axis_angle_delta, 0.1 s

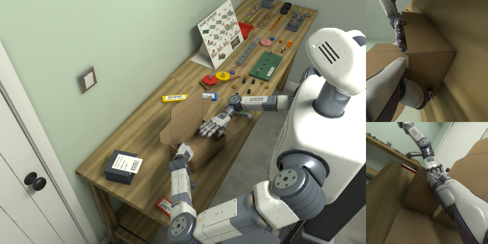R 398 -266 9, 9 61 -79, 35 72 60, 32, tips 56 102 77, 27 144 96, 4 153 102, -17 145 98, -40 122 86. L 517 -86 30, 64 -29 -71, 38 92 -4, 14, tips 16 -37 121, 20 -67 123, 4 -65 123, -13 -74 122, -28 -76 109. Base. Camera 190 669 1136, 26 -63 -73, -92 -39 2

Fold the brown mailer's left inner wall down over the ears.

right position: -0.1 0.0 -0.4; rotation: 0.71 0.69 -0.11 0.4; gripper: 3.2; thumb: -0.1 -0.1 0.1; index: 0.0 0.0 0.0; middle: 0.0 0.0 0.0; ring: -0.1 0.0 0.0; little: 0.0 0.0 0.0
left position: -0.1 0.0 0.2; rotation: -0.39 -0.47 -0.79 0.5; gripper: 0.0; thumb: 0.2 -2.3 -1.0; index: 0.0 1.1 -0.2; middle: 0.1 1.2 -0.2; ring: 0.0 0.9 0.0; little: 0.0 0.9 0.0
base: 0.0 0.0 0.0
